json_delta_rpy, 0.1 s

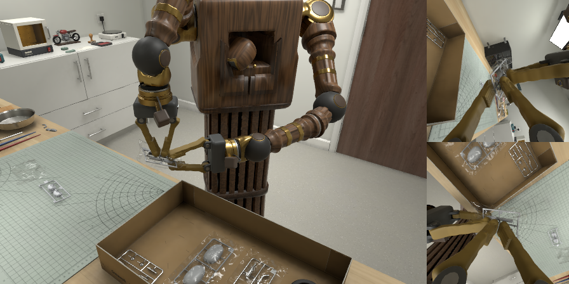R 452 -290 187, 0 0 -100, -13 -99 0, 1. L 447 -262 153, 12 -99 0, -1 0 100, 10. Camera 1052 -271 538, -86 15 -49, 17 99 0

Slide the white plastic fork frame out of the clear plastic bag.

{"right": {"grip": 0.02}}
